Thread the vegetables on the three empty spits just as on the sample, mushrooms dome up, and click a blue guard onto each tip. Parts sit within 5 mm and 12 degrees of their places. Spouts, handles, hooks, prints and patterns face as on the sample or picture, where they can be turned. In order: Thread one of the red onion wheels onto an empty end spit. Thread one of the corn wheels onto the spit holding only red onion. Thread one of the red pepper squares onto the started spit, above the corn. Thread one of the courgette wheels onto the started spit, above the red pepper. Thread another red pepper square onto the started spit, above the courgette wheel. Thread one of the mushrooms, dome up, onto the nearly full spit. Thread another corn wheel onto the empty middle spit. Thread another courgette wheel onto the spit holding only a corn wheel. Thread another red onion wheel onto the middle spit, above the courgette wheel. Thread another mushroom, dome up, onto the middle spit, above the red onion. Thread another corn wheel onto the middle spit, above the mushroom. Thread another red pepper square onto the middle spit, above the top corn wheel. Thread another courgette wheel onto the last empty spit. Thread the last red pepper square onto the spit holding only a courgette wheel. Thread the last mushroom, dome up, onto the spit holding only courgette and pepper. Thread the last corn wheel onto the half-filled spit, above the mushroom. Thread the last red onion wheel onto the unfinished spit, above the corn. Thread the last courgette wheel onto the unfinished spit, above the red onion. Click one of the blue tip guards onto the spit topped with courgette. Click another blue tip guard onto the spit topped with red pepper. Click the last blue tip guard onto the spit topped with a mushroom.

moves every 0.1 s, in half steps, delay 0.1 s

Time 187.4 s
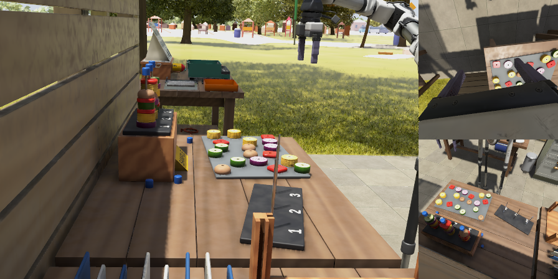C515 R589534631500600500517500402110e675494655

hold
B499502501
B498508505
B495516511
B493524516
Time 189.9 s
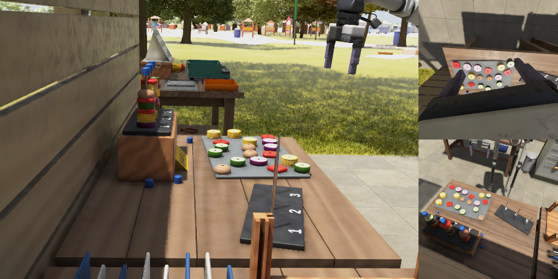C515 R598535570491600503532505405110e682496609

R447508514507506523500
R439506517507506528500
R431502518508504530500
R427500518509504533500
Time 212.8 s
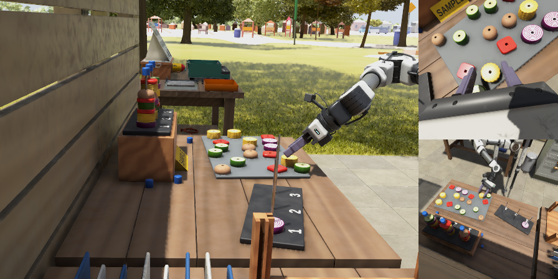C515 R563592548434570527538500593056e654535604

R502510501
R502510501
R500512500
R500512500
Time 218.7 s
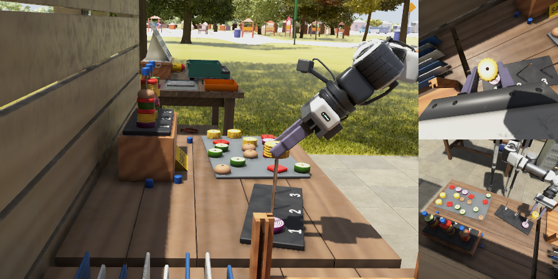C515 R536562443431571513519500598041e610522520

R500528500
R502546501
R500570500
R500590500
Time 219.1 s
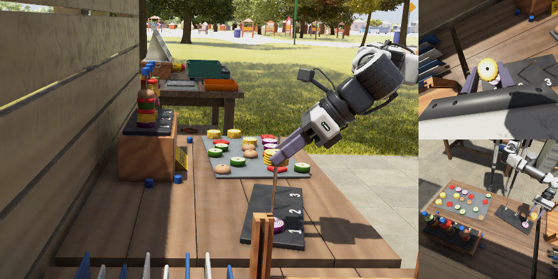C515 R536568443429569513519501598041e610526521

R500596500
R500596500
R500596500
R500596500
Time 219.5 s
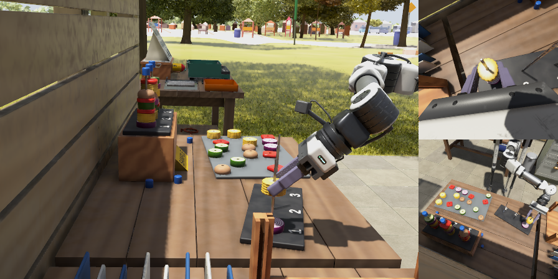C515 R536583443429569513519500598041e609533520

R500590500
R502572501
R502552501
R500536500
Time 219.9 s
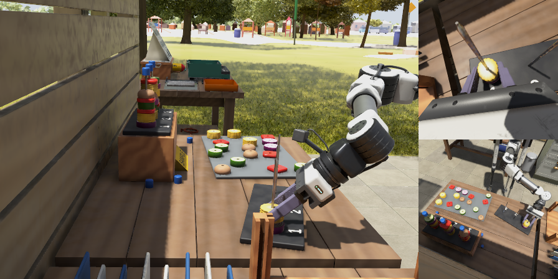C515 R536594443429569513519500598041e609539520

hold
hold
R500512500500500496515
R500502500
R500500500
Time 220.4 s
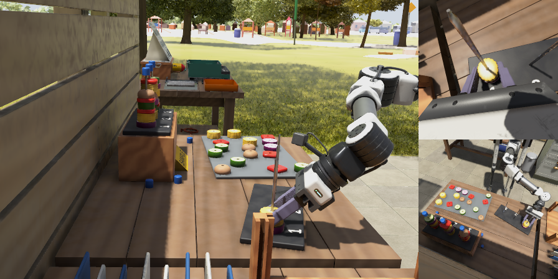C515 R536595443430570513519500598041e609539520

hold
hold
hold
hold
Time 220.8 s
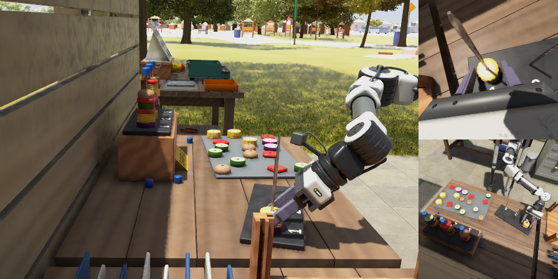C515 R536595443431571513519500598056e609539520

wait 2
R512496499
R524492496
R537488496
R547486498500500500497
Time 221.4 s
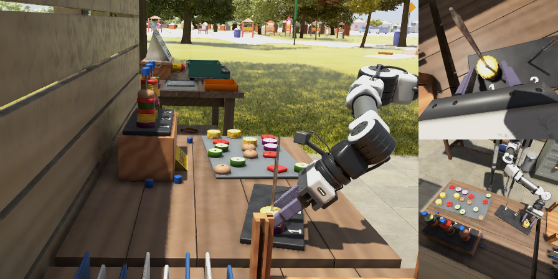C515 R539594443431571513519500598056e609538521

R548486510
R543488525
R538490545
R533490560e504480562
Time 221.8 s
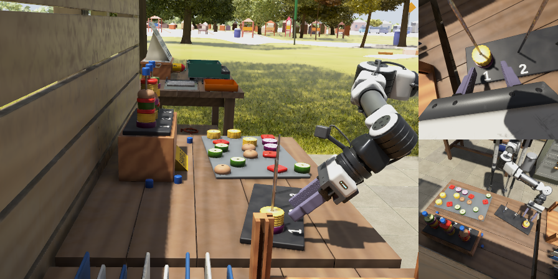C515 R549591446430571513518500598053e609535529

R526492575e509476575
R523494591501498498500e514484591
R519496609e522486606
R517496621
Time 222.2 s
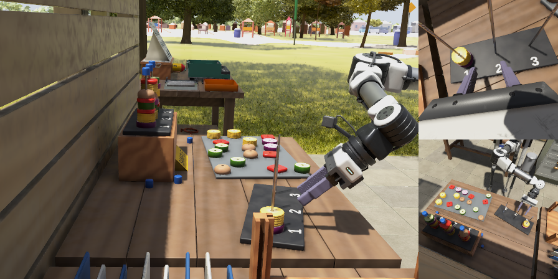C515 R555589464431571512517500598053e612531548

R514498629
R511496630500498500500
R509496630
R508496632e574480609
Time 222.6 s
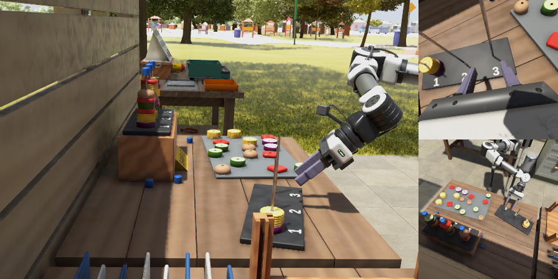C515 R558588491430571511516500599053e623528574

R504496631
R501496631502498501500
R497496632
R493496632
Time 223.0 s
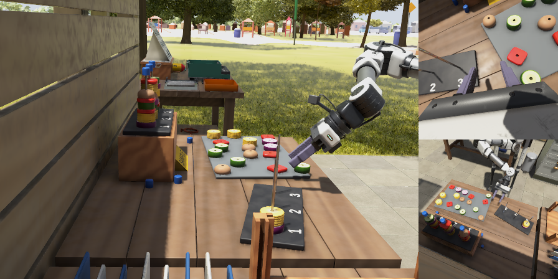C515 R558587519430570511515500599053e642526594

R488496627e585488558
R485496624501498498500e580486547
R482498616e570492538
R482504607e559500530
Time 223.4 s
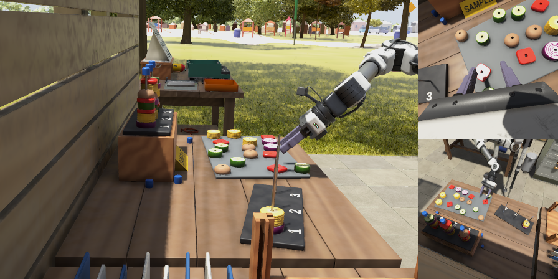C515 R556586546430571511514499599053e659524605

R485512588e540504519
R487520569e530510516
R490530548e514518509
R493536532e509524509
